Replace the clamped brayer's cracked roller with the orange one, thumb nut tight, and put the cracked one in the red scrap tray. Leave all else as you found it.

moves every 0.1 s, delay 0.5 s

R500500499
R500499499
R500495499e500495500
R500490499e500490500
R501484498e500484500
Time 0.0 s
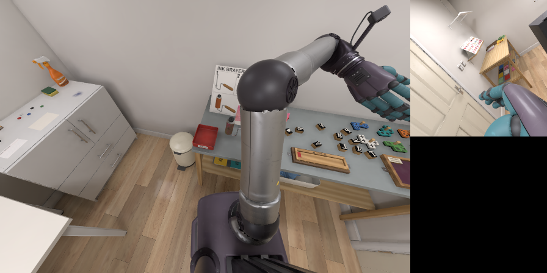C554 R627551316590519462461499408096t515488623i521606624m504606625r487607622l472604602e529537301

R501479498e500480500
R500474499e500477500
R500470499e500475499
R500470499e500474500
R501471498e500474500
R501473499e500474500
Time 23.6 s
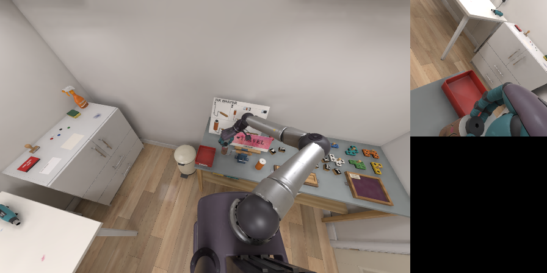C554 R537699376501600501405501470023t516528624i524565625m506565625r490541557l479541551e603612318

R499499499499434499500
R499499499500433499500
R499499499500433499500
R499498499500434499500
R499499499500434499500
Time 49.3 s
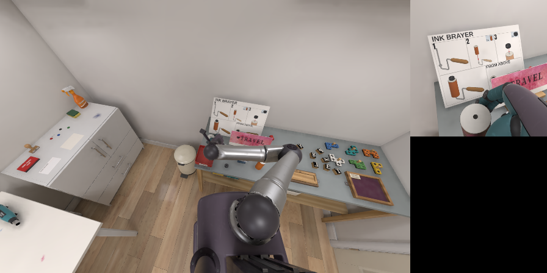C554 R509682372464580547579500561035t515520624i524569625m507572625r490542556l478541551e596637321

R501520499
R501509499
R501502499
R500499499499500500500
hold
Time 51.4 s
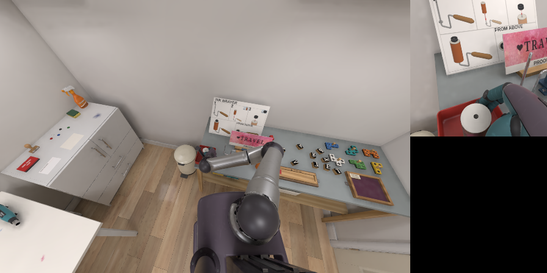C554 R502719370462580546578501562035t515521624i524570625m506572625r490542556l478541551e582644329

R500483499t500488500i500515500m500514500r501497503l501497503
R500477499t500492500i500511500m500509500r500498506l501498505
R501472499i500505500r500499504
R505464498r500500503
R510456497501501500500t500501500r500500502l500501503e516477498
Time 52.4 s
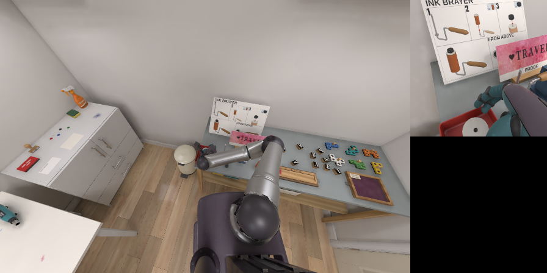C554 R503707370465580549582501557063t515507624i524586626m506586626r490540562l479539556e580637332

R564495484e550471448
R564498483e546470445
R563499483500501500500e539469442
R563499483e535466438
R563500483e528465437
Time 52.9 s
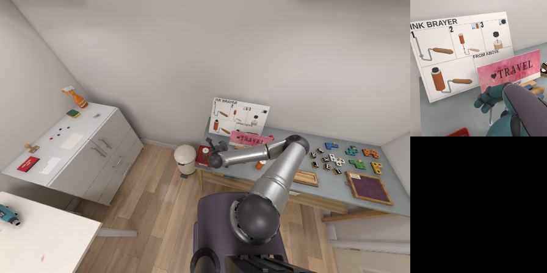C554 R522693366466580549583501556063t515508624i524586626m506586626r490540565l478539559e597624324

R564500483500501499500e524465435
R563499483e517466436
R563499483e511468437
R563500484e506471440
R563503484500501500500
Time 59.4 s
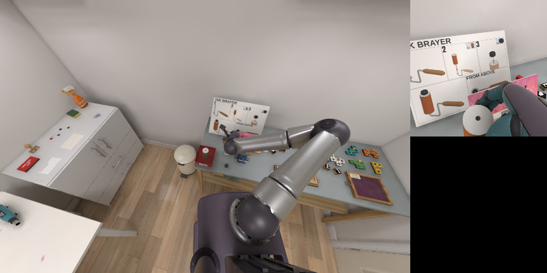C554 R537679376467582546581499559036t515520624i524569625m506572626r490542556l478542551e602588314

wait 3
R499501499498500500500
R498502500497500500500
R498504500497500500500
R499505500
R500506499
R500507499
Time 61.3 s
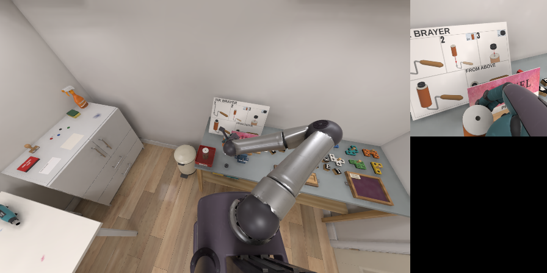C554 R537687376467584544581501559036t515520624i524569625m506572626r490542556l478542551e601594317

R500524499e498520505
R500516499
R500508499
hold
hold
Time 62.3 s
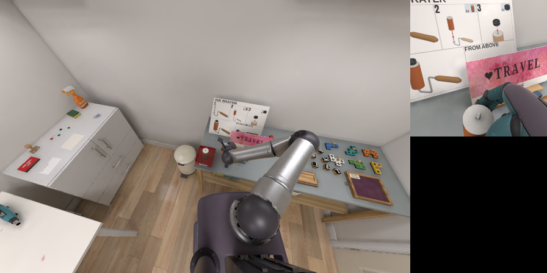C554 R537711376467584544581501559036t516520624i524569625m506572626r490543556l478542551e599614322

R500482499t500492500i500512500m500509500r500498504l500498504
R500474499t499495500i500509500m500507500r500499504l500499503
R500469498m500504500r500498507l501498506e504474493
R501464493499499500500l501500503e505469489
R502462488498496499500t500501500m500499500r500500504l500500503e507463484
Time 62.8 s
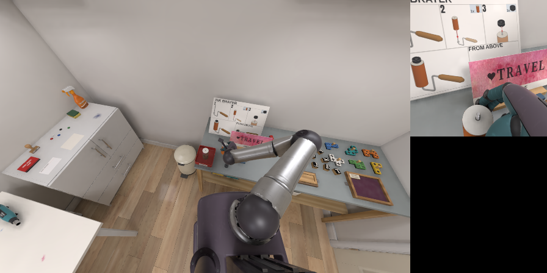C554 R537710376465584542577501563040t516517624i524571625m506574626r490543556l478542551e600612321

R503469486496484495500r500500502l500500502
R503480487493470491500r500500502
R503488487492461488500r500500502
R502492485492457487500r500500502l500500501
R502494482494456485500
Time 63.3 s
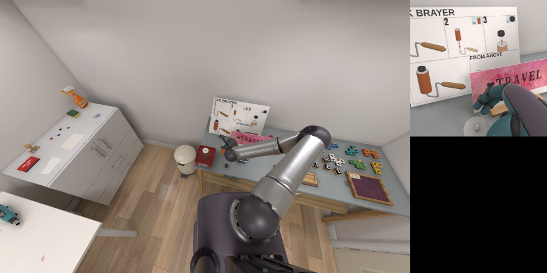C554 R537699376464584541576501565055t515511624i524581625m506582626r490541562l479540556e602602319

R502496481496456484500
R501499479498456484500
R501502479500457484500l501499501
R501507480502457484500
R501511481504457485500
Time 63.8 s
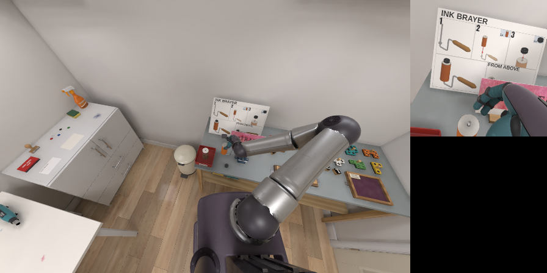C554 R537691369463591517543500590054t515512624i524581625m506581626r490541566l478540558e601579311

R501518482506459486500
R501525482506464489500
R501538484505477493500e519539508
R501551486502489497500e519552513
R500559491e517561516
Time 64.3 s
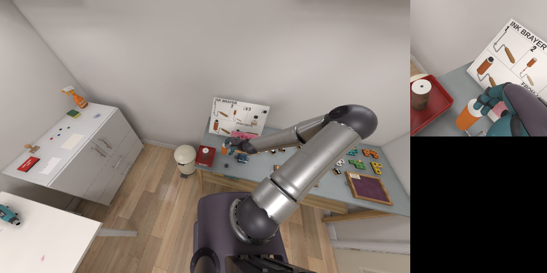C554 R539691360483599497478500598054t515512624i524581625m506581626r490541566l479539560e596567307

R500559494
R500551497
R500539497
R499523499
hold
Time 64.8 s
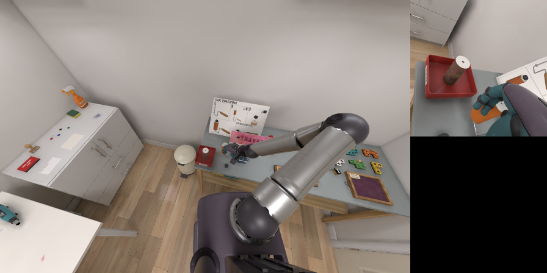C554 R540705354500600500437500578054t515512624i524581625m506581626r490541566l479539560e602579310

R500503499
hold
hold
R500507499501500500500t500505500i500495500m500495500
R500515499
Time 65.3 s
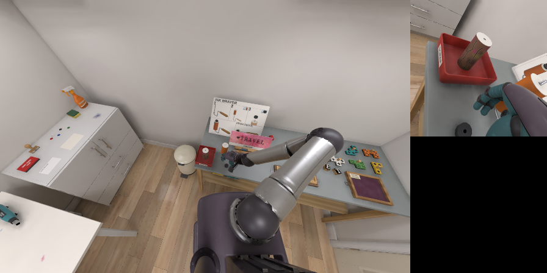C554 R540725352500600499437500577054t515512624i524581625m506581626r490541566l479539560e605600314

R500520498t500505500i500495500m500494500
R500520499t500504500i500495500m500494500
R500513499t500504500i500495500m500494500
Ri500495500m500494500
Rt500504500i500495500m500494500
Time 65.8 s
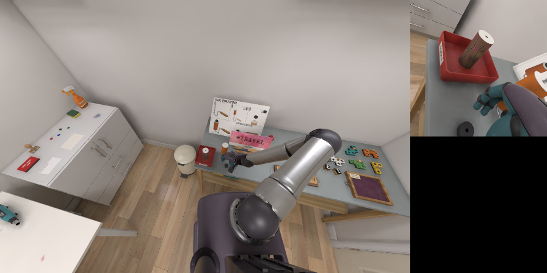C554 R540726352500600500437500578052t515513624i524581625m506580626r490541566l479539560e606602314

Rt500504500i500495500m500494500
R499500499t500504500i500495500m500494500
Rt500504500i500495500m500494500
Rt500504500i500495500m500494500
Rt500499500i500495500m500499499
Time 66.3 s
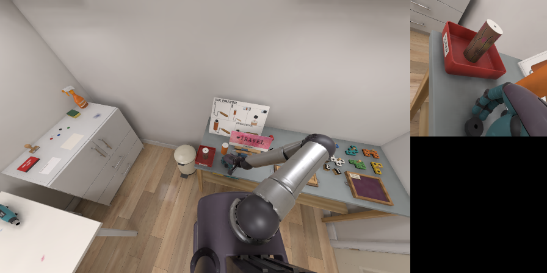C554 R540733352500600500437500578036t515520624i524572625m506571626r490541566l479539560e606609314

Ri500495500
Rt500503500i499499500m500497499
Rt501511498i499498499m500494498r500500499l500501499
R500499499t501514497i499498498m500493498r500500497l501500497
R500496499t501514497i499496499
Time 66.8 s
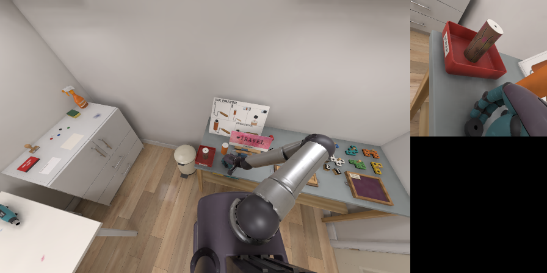C554 R540734352500600500437500578025t515524625i524565625m506563626r490541566l479539560e606609314

R500490499t500514497i499494498m500492497r500500497l501500497
R500476499r500500497l501500497
R500462499
R500449500t501514497r500500497l500500498
R499441502r500500497l500500498
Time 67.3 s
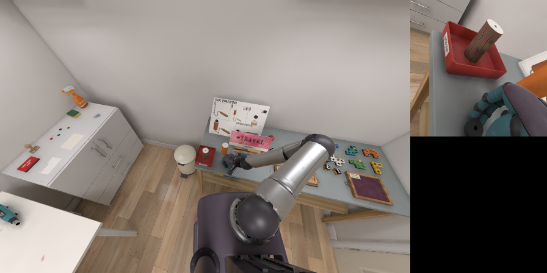C554 R540734352500600500437500578023t516524624i524563625m506562626r490541565l479539559e606609314

R498438508t501516496m499491496l500500498
R497441513500498500500t501518495i499493498m499490496r500501497l500501498
R496454516500487500500
R496469516500475500500
R498482513500464499500r500501499l500501499
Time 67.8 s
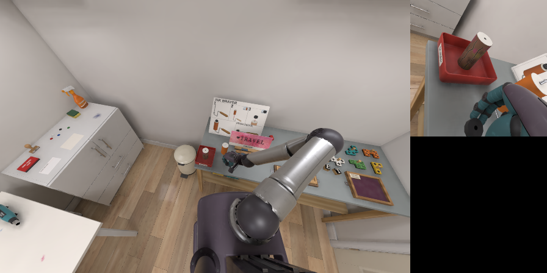C554 R540722352500600501437499578022t515525624i524562625m506562626r490540561l479539555e605597313

R500489510500458499500e519525491
R500492508500455500500
R499493508499454500500r499501499l500501500
R499494508499453500500
R498494509499453500500
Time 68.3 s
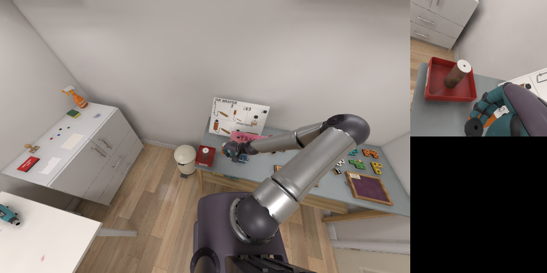C554 R539700358500600501427499569022t515525624i524562625m506562626r490541557l479540552e602577308

R498495509499453500500
R498496510499453500500
R498496510499454500500
R497496510500454500500
R497496510500453499500
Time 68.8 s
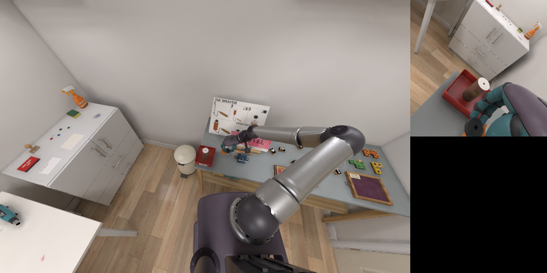C554 R538696362501600501400501509022t515525624i524562625m506562626r490542556l478542551e607589308

R497498511500453499500
R497498512499453499500
R497498512499453499500
R497499512500454499500e461507525
R498499511500457499500
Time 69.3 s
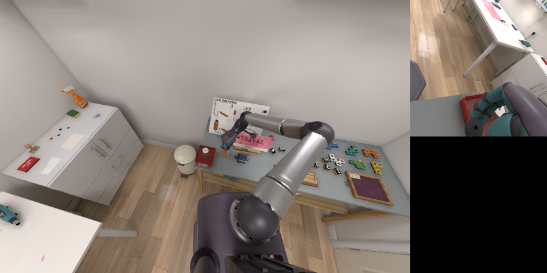C555 R538694367500600501419500442022t515525624i524562625m506562626r490542556l478542551e598598321

R498500510500464499500
R499500507500473499500m500489495r500501499
R499500504500484499500
hold
R500499500
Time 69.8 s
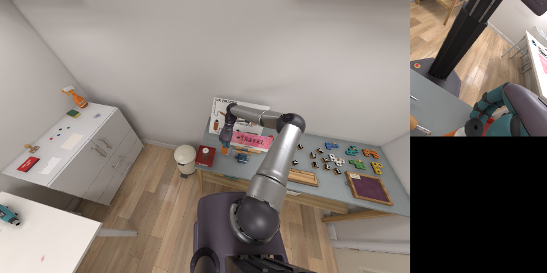C555 R537693372499600500477500403022t515525624i524562625m506562626r490542556l478542551e582601334

hold
hold
R501502498500500501500
R502505497499500502500
R502507497
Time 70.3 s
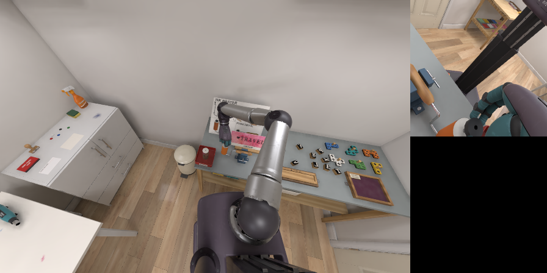C555 R536694375500600500514500401022t515525624i524562625m506562625r490543556l478542551e573602338

R501506498
R500505499
R500505499
R500505499
R500505499
hold
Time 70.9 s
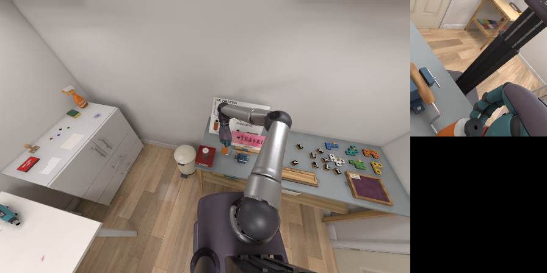C555 R537695375499600499515499401022t515525624i524562625m506562625r490543556l478542551e574603338

hold
hold
R500500499500508500500
R500500499500517500500
R500501499500529500500e517506492
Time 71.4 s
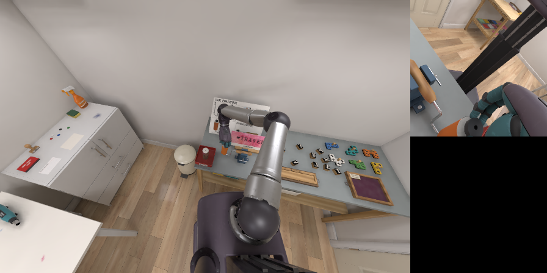C555 R537698375499600499514499401022t515525624i524562625m506561625r490543556l478542551e573604339

R500501499501539500500
R500501500501551501500
R499500500500559501500e541502476
R500500500500564501500
R500501500500566501500
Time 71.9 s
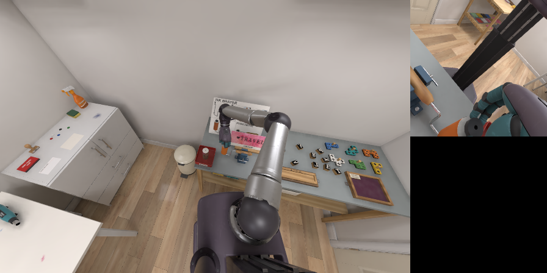C555 R537698375499600499503499400022t515525624i524562625m506561625r490543556l478542551e574605338

R500500501500567501500
R500500501501568501500e540482460
R501501501501568501500
R501500500501567501500
R501500500501567501500
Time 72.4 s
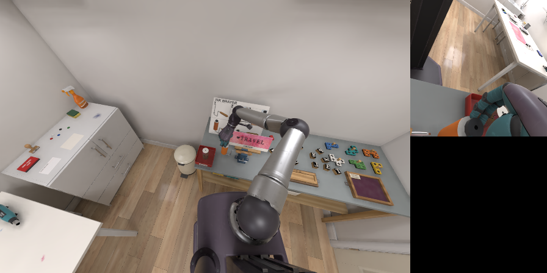C554 R536698375499600501430500428022t515525624i524562625m506561625r490543556l478542551e588605330

R501501500501567501500
R501501499501567501500
R501501499501567501500e428439528
R502500499501567501500
R503500499501567499500t504519496i499496499
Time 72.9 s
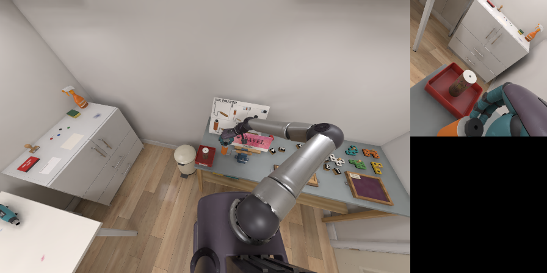C554 R536698376501600502402500521022t515525624i524562625m506561625r490543556l478542551e603595316

R504500499501566498500e410476528
R504500498501564498500e419487522
R503500498501562499500e431496517
R503500498500561499500
R502500498500562499500e457509513
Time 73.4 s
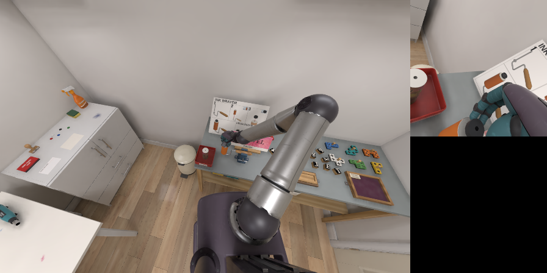C554 R536698377500600501464499593022t513524624i524561625m506561625r490543556l478542551e582570321

R502500498500565499500
R501501497500566500500
R501501496499567500500
R500501496499567500500
R499501497499567500500
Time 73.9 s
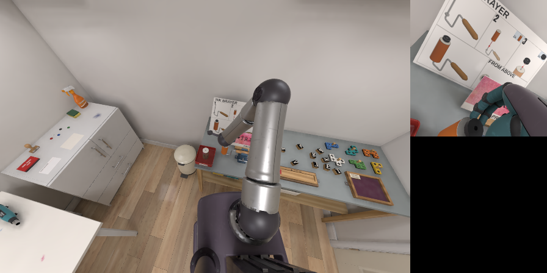C554 R538698377501600501555499584022t515524625i524561625m506560625r490543556l478542551e551564331

R499501497499567501500
R499501497500567501500
R499501498500567501500
R499501498500567501500
R499501499500567501500e541533504
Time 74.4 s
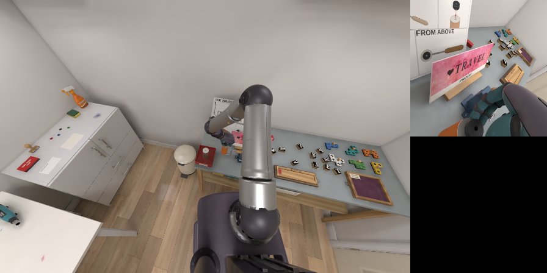C554 R538698376501600499600499500022t514524625i524561625m506560625r490543556l478542551e543572336

R499501499500567501500e560539499
R499501499499567501500e573543491
R500501499500567502500e577542483
R500501500500567502500e575536474
R500501500500567501500e573532465
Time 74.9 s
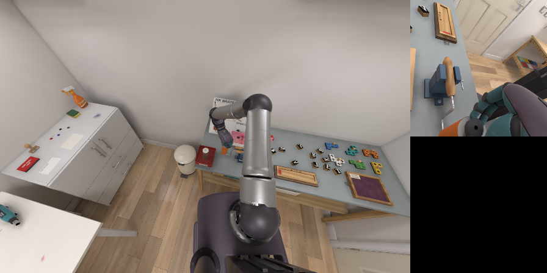C555 R537698375500600500554500416022t515525625i524562625m506561625r490543556l478542551e549585341

R500501500500567501500e569528459
R500501500500567501500e562516455
R501501500501567501500e556509452
R501501501501567501500
R501501501501568502500
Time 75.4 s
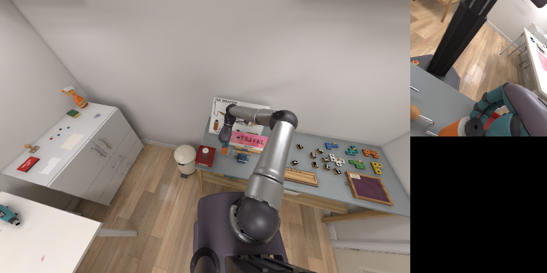C555 R536698375499600501458500409022t516525625i524563625m506561625r490543556l478542551e577600336

R501501501501568502500
R501501500501567501500
R500502499501567501500
R501502499501561501500
R501501499501551501500
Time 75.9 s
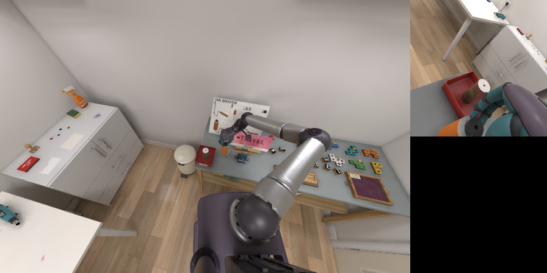C554 R536698376500600502401501486022t516525625i524563625m506561625r490543556l478542551e602605318

R502500499501535500500e434456525
R502500499501519500500
R502500499501508500500
hold
hold
